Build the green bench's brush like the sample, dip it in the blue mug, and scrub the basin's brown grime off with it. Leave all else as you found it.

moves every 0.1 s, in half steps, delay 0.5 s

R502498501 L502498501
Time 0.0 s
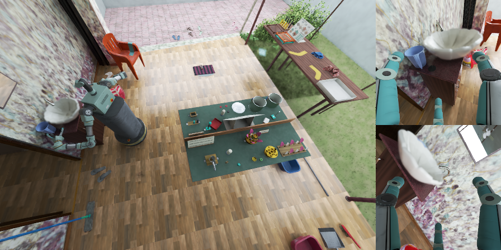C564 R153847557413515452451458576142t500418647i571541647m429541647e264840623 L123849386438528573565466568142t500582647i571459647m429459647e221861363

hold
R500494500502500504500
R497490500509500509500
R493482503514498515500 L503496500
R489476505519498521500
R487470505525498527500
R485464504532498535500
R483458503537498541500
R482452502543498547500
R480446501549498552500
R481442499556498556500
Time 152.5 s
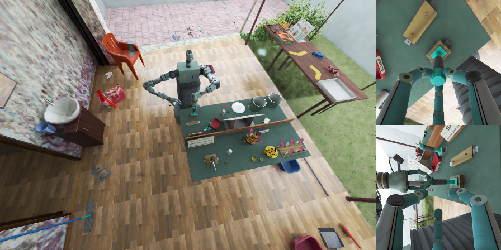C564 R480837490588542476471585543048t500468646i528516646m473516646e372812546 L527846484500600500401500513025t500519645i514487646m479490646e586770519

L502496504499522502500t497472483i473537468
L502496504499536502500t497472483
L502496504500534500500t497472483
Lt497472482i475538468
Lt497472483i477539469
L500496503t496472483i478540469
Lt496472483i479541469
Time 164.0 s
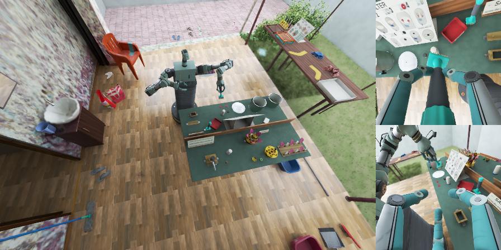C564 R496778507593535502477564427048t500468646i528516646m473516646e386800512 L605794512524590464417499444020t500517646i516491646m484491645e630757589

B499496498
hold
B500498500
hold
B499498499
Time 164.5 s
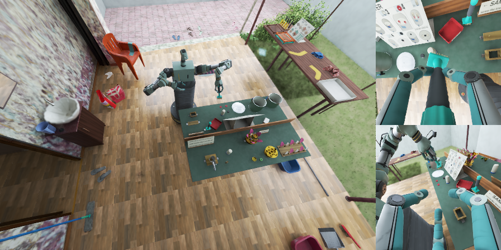C564 R492778507593535501476564427048t500468646i528516646m473516646e382800513 L600794511523590464417499445020t500517646i516491646m484491645e626757588

B499498498
B498496497
B498494497
B498493497
B498492497
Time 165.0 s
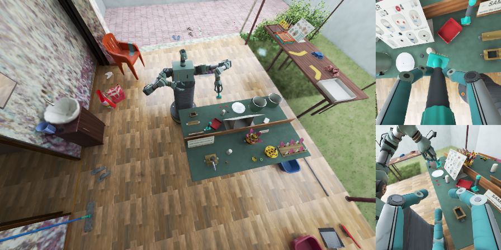C564 R491778507593536500476564427048t500468646i528516646m473516646e381800514 L599794511523590464417499445020t500517646i516491646m484491645e625757588

B497491496
B497490495
B497490495
B497490495
Lt501477487m529515479 B497490495
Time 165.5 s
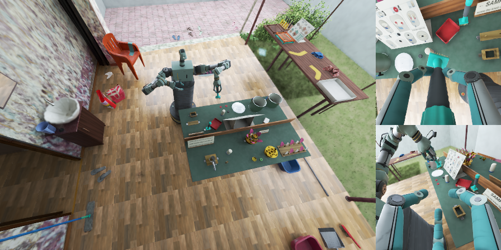C564 R487778508593536499475564427048t500468646i528516646m473516646e378800515 L595794510523590464416499446020t500517646i516491646m484491645e623757587

B497490495
B496489495
B496489495
B497490495
B497491495
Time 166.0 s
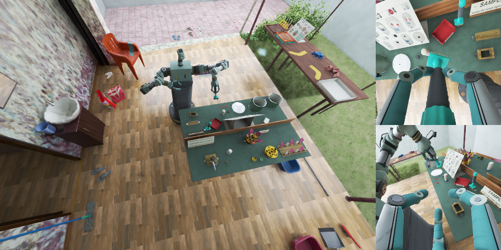C564 R480778509593535498474564428048t500468646i528516646m473516646e370800518 L588794509522590463415499447020t500518646i516491646m484491645e616757586

B497491496
B498492496
B498493497
B498495497
B499496498
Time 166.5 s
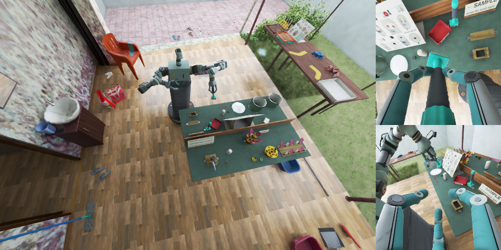C564 R472778510593535496473564428048t500468646i528516646m473516646e363800521 L581794508521590463414499449020t500518646i516491646m484491645e611757584

B500497498
hold
B498496498
B495485493
B490471486
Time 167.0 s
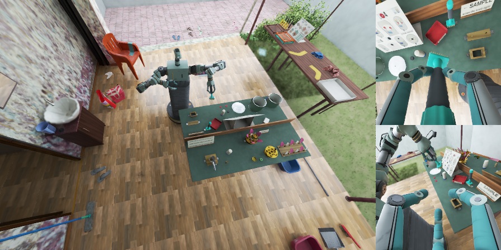C564 R468778510593535495472564429048t500468646i528516646m473516646e359800523 L576794508521590463414499450020t500518646i516491646m484491645e607757584

B487461481
B488461481
B492472487
B497486492
B502489488
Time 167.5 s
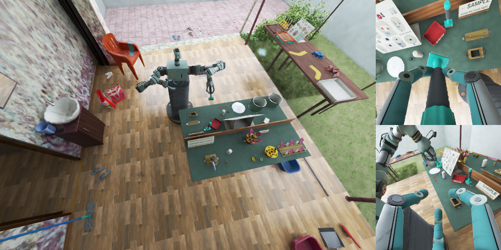C564 R465778511593536494470564429048t500468646i528516646m473516646e355800525 L573795507520591462413498451020t500518646i516491646m484491645e604757583

B506480475
R506498499500500500500 L506500499t501477487i469518476 B508466459
B510453444
B511442432
B512436426
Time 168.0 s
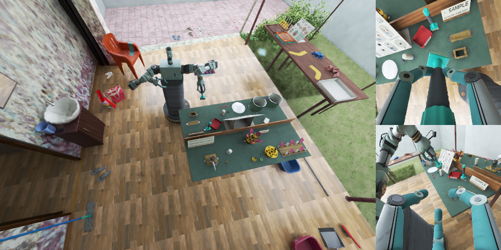C564 R441778515593535489467564431048t500468646i528516646m473516646e335799534 L549794505519590461410500456020t500518646i516491646m484491645e586758578

B512434424
B512436425
B511441430
B510448438
B509458451
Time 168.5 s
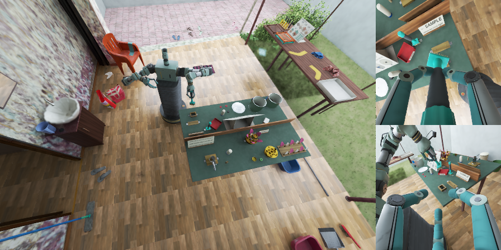C564 R404778513590535473456565438048t500468646i528516646m473516646e306801551 L508794485512590459404500472020t500518646i516491646m484491645e561755554

B507470464
B504484481
B504493490
B510494486
B520487472
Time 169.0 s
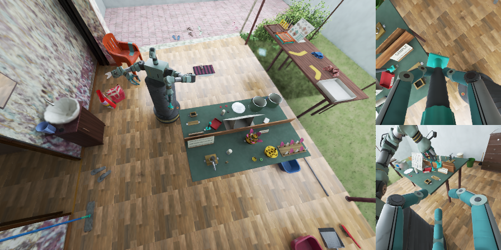C564 R353778524580535452442564450048t500468646i528516646m473516646e265800583 L448794471501590457400499496020t500518646i516491646m484491645e514757525

B531478456
B541469443
B548463433
B551459427
B552458424
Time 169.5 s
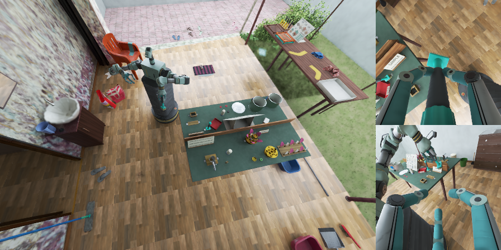C564 R342777528576536446438563454048t500468646i528516646m473516646e253799594 L432794468497590457400498503020t500517646i516491646m484491645e497758517

B551458423
B549461428
B544465436
Lt501477487i469519475m529514480 B538471447
B529478458
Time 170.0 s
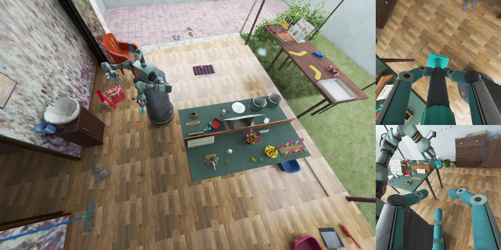C564 R294778530563535431431565469048t500468646i528516646m473516646e230800614 L370794452489590459403500525020t500518646i516491646m484491645e451756487

B519486472
B508493487
B503499495
B503501497
hold
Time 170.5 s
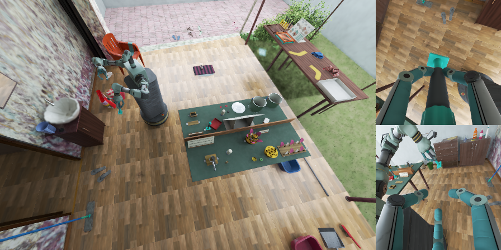C564 R253778543546535418425565486048t500468646i528516646m473516646e208800641 L309794450480590462411500546020t500518646i516491646m484491646e394757466

R490502500
B501500499
B502500498
B502500497
B503500497
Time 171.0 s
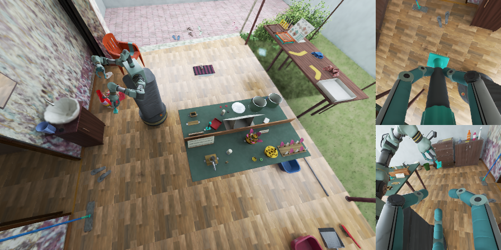C564 R249777546542536417424564489048t500468646i528516646m473516646e204800648 L300794451477590463413499550020t500518646i516491646m484491646e380757462

B503500496
B504501495
B505501494
B506500494
B506500494
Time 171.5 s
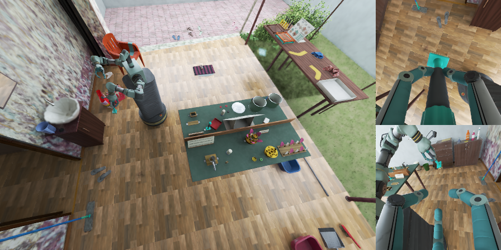C564 R246778546542535416424564489048t500468646i528516646m473516646e203800648 L297794451478590463414499550020t500518646i516491646m484491646e378757461

B506500493
B507501492
Lt501477487i469519474 B508500491
Lt501477487 B508501490
Lt501477487 B509500490
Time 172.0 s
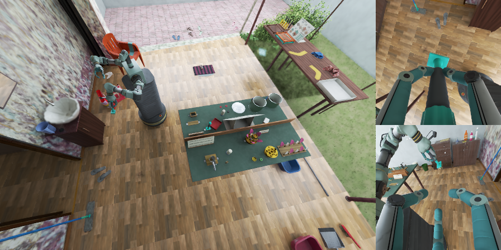C564 R244778546540535416424564491048t500468646i528516646m473516646e203800649 L293794450477590464415499552020t500518646i516491646m484491646e374757459

Lt501477487 B509501489
Lt501477487 B510500489
Lt501477487 B510501489
Lt501477487 B510500489
Lt501477487 B510501488
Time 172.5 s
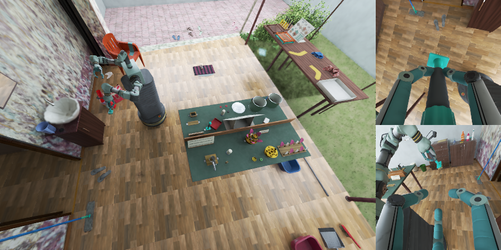C564 R239778547537535414424564493048t500468646i528516646m473516646e201800651 L285794449476590465416499555020t500518646i516491646m484491646e366757455

Lt501477487 B511500487
Lt501477487 B512501487
Lt501477487 B512500487
Lt501477487m528514480 B512500486
Lt501477487 B512500486
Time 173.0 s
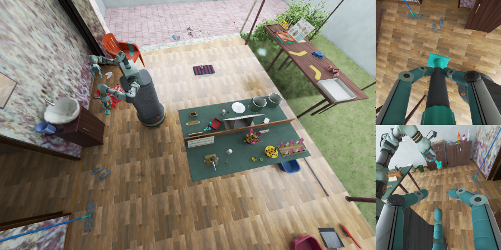C564 R233778547534535413424564496048t500468646i528516646m473516646e200800653 L275794448474590466419499558020t500518646i516491646m484491646e356757451

Lt501477487 B512501487
Lt501477487 B511501487
Lt501477487 B511501487
Lt501477487 B511501486
Lt501477487 B512501487
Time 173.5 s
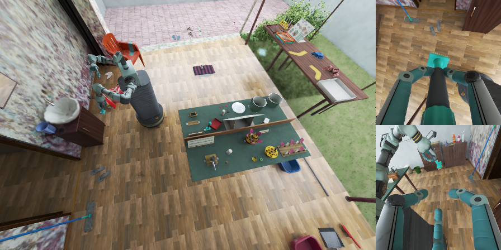C564 R226778549530535411424565500048t500468646i528516646m473516646e198800655 L264794448473590467421499562020t500518646i516491646m484491645e348757447

Lt501477487 B512500487
Lt501477487 B512500487
Lt501477487 B511500487
Lt501477487i468519474 B511501487
Lt501477487 B510501488
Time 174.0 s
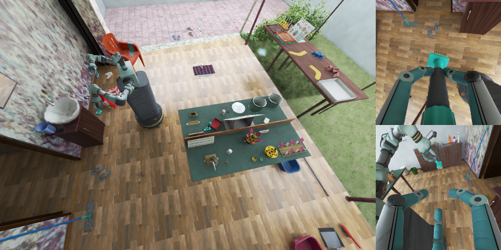C564 R220778550525535410424564504048t500468646i528516646m473516646e196800658 L252794447471590468425499566020t500518646i516491646m484491645e333757442

Lt501477487 B510501488
Lt501477487 B510500488
Lt501477487 B510500488
Lt501477487 B510500489
Lt501477487 B509501490
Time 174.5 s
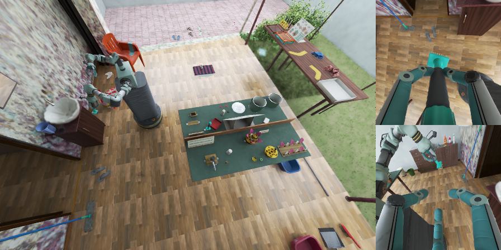C564 R214778552522535409424564507048t500468646i528516646m473516646e195800660 L242794448470590469427499569020t500518646i516491646m484491646e324757440

Lt501477488 B509501491
Lt501477488 B508501491
Lt501477487 B507500491
Lt501477487 B506500492
Lt501477487 B506500493
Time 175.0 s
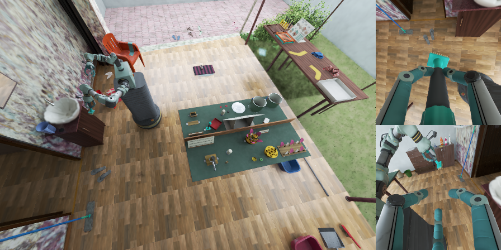C564 R207778554518535408424564510048t500468646i528516646m473516646e194800663 L231794448469590471430499572020t500518646i516491646m484491646e312757437

Lt501477487 B506500494
Lt501477487 B506500494
Lt501477487 B505500495
Lt501477487 B504501495
Lt501477487 B503501496
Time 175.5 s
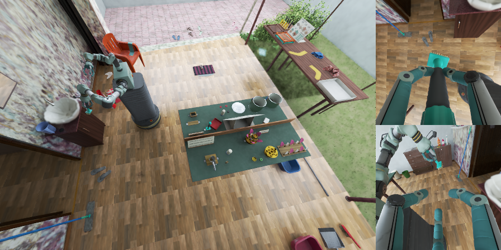C564 R204778555515535408424564512048t500468646i528516646m473516646e193800665 L225794449468590472432499574020t500518646i516491646m484491646e306757435

Lt501477487
Lt501477487 B502500498
Lt501477487
Lt501477487
Lt501477487m528514481 B501500499
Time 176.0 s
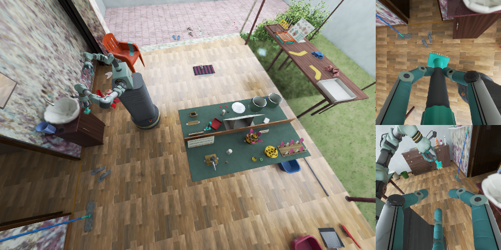C564 R201778556513535407425564514048t500468646i528516646m473516646e192800666 L220794450467590472434499575020t500518646i516491646m484491646e300757434

Lt501477487 B502500498
Lt501477487 B504500496
Lt501477487 B505500494
Lt501477487 B507500492
Lt501477487 B508500490
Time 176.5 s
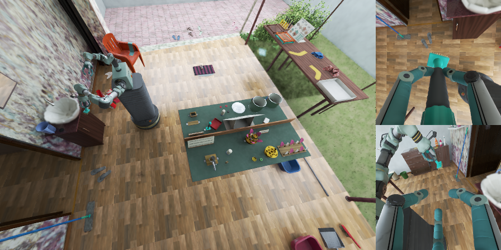C564 R200778556513535407425564514048t500468646i528516646m473516646e192800667 L218794450467590472434499575020t500518646i516491646m484491646e299757434

Lt501477487 B509501489
Lt501477487 B510501488
Lt501477487 B511501488
Lt501477487 B511500488
Lt501477487 B511500488
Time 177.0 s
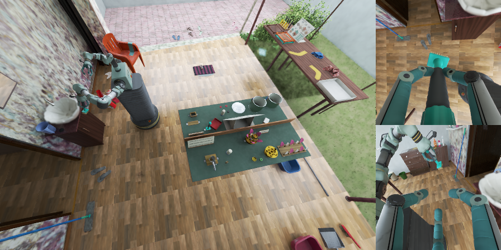C564 R197778558511535407425564516048t500468646i528516646m473516646e192800668 L213794451467590473436499577020t500518646i516491646m484491646e292757433

Lt501477487 B511500488
Lt501477487 B510501488
Lt501477487 B509501489
Lt501477487 B508501490
Lt501477487 B508500492
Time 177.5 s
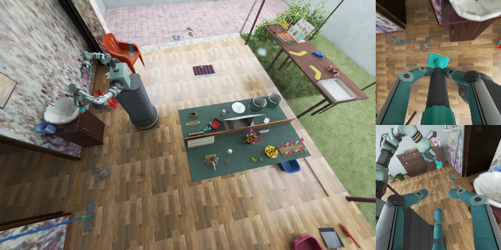C564 R192778560507535407426564519048t500468646i528516646m473516646e191800670 L204794452466590474439499579020t500518646i516491646m484491646e284757432

Lt501477487 B506500493
Lt501477487 B504500495
Lt501477487 B502500497
Lt501477487
Lt501477487 B502500499
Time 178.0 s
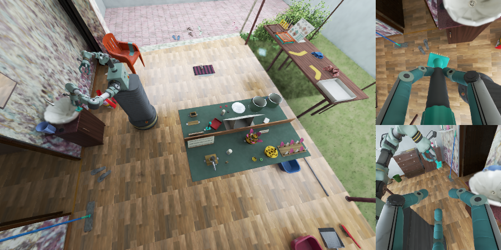C564 R187778563504535406427564521048t500468646i528516646m473516646e190800673 L195794455465590476442499581020t500518646i516491646m484491646e273757431

Lt501477487 B503500497
Lt501477487 B504500495
Lt501477487 B505501493
Lt501477487 B507501492
Lt501477487 B509501490
